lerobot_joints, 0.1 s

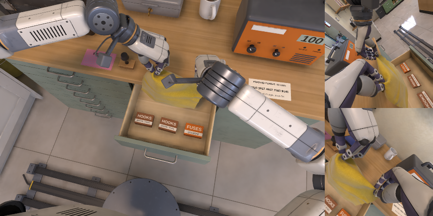R joints 77 48 -69 121 56 -84 58, 527 -143 315, 0 0 -100, 98 19 0, 0, tips 17 43 124, 21 58 124, 3 49 126, -13 48 122, -28 50 109. L joints 96 29 -91 93 111 -57 -26, 528 -11 334, 0 -1 -100, -9 100 -1, 0, tips 15 -37 125, 22 -50 125, 4 -49 126, -13 -47 122, -28 -49 109. Torso joints 662. Base. Camera 225 -125 890, 32 11 -94, 23 -97 -4
{"right_j1.pos": 76.6, "right_j2.pos": 48.0, "right_j3.pos": -69.4, "right_j4.pos": 120.8, "right_j5.pos": 55.8, "right_j6.pos": -84.0, "right_j7.pos": 57.6, "right_grip.pos": 0, "right_thumb_x.pos": 16.8, "right_thumb_y.pos": 43.1, "right_thumb_z.pos": 124.3, "right_index_x.pos": 21.2, "right_index_y.pos": 58.2, "right_index_z.pos": 124.4, "right_middle_x.pos": 3.3, "right_middle_y.pos": 48.8, "right_middle_z.pos": 126.4, "right_ring_x.pos": -12.6, "right_ring_y.pos": 48.1, "right_ring_z.pos": 121.8, "right_little_x.pos": -28.0, "right_little_y.pos": 50.4, "right_little_z.pos": 109.1, "left_j1.pos": 96.3, "left_j2.pos": 29.5, "left_j3.pos": -91.3, "left_j4.pos": 93.2, "left_j5.pos": 110.8, "left_j6.pos": -56.7, "left_j7.pos": -25.5, "left_grip.pos": 0, "left_thumb_x.pos": 14.8, "left_thumb_y.pos": -37.0, "left_thumb_z.pos": 125.4, "left_index_x.pos": 22.1, "left_index_y.pos": -49.8, "left_index_z.pos": 125.4, "left_middle_x.pos": 4.1, "left_middle_y.pos": -48.7, "left_middle_z.pos": 125.9, "left_ring_x.pos": -12.6, "left_ring_y.pos": -47.4, "left_ring_z.pos": 121.9, "left_little_x.pos": -28.0, "left_little_y.pos": -49.0, "left_little_z.pos": 109.3, "t1.pos": 662.2, "forward.pos": 0.0, "left.pos": 0.0, "turn_left.pos": 0.0}

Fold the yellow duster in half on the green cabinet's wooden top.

{"right_j1.pos": 74.5, "right_j2.pos": 47.9, "right_j3.pos": -72.5, "right_j4.pos": 119.1, "right_j5.pos": 52.4, "right_j6.pos": -80.1, "right_j7.pos": 57.8, "right_grip.pos": 1, "right_thumb_x.pos": 16.0, "right_thumb_y.pos": 50.4, "right_thumb_z.pos": 121.7, "right_index_x.pos": 21.1, "right_index_y.pos": 56.7, "right_index_z.pos": 123.9, "right_middle_x.pos": 4.4, "right_middle_y.pos": 45.3, "right_middle_z.pos": 124.5, "right_ring_x.pos": -12.6, "right_ring_y.pos": 48.8, "right_ring_z.pos": 121.8, "right_little_x.pos": -28.0, "right_little_y.pos": 50.5, "right_little_z.pos": 109.1, "left_j1.pos": 93.0, "left_j2.pos": 28.8, "left_j3.pos": -92.2, "left_j4.pos": 91.3, "left_j5.pos": 109.2, "left_j6.pos": -54.8, "left_j7.pos": -27.8, "left_grip.pos": 0, "left_thumb_x.pos": 15.6, "left_thumb_y.pos": -48.9, "left_thumb_z.pos": 121.9, "left_index_x.pos": 20.7, "left_index_y.pos": -42.3, "left_index_z.pos": 122.4, "left_middle_x.pos": 4.7, "left_middle_y.pos": -45.6, "left_middle_z.pos": 124.0, "left_ring_x.pos": -12.6, "left_ring_y.pos": -47.4, "left_ring_z.pos": 121.9, "left_little_x.pos": -27.7, "left_little_y.pos": -49.5, "left_little_z.pos": 109.3, "t1.pos": 661.2, "forward.pos": 0.0, "left.pos": 0.0, "turn_left.pos": 0.0}
